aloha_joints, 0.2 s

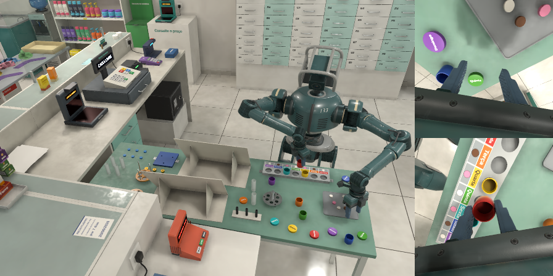R joints 112 19 -110 118 -68 62 -48, 301 -2 122, -15 12 -98, 67 74 -1, 37. L joints 104 44 -117 82 -83 74 -94, 543 300 83, 5 8 -100, -77 64 1, 58. Torso joints 425. Base. Camera 1739 147 1335, -72 -36 -60, -41 91 -6
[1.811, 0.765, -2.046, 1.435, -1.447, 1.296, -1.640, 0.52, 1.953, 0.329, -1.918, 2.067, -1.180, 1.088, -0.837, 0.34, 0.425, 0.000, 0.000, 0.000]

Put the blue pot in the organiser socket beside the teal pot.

[1.752, 0.623, -2.026, 1.179, -1.447, 1.298, -1.676, 0.52, 1.919, 0.160, -1.900, 1.984, -1.208, 1.054, -0.742, 0.28, 0.425, 0.000, 0.000, 0.000]
